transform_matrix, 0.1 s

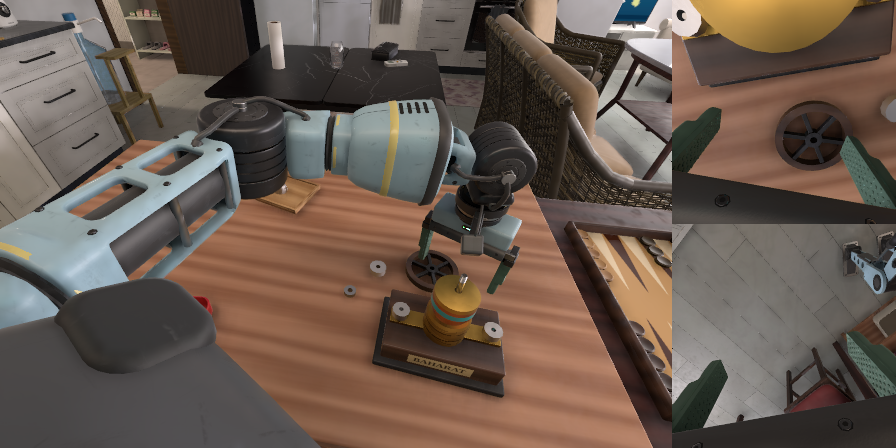R 14 -527 1052, 0 0 -100, 0 100 0, 110. L 586 121 879, 1 -1 -100, -3 100 -1, 110. Base. Head 40 42. Camera 186 53 1294, 57 47 -67, 64 -77 0
right matrix: -1.000 0.000 -0.001 0.014 0.000 1.000 -0.003 -0.527 0.001 -0.003 -1.000 1.052; gripper: 0.110
left matrix: -0.999 -0.031 0.010 0.586 -0.031 0.999 -0.007 0.121 -0.010 -0.007 -1.000 0.879; gripper: 0.110
base: 0.000 0.000 0.000
head: 0.692 0.734

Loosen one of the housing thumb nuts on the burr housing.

right matrix: -1.000 0.000 -0.001 0.014 0.000 1.000 -0.002 -0.527 0.001 -0.002 -1.000 1.052
left matrix: -0.953 0.304 0.003 0.561 0.304 0.953 -0.002 0.083 -0.004 -0.001 -1.000 0.897; gripper: 0.070
head: 0.690 0.734
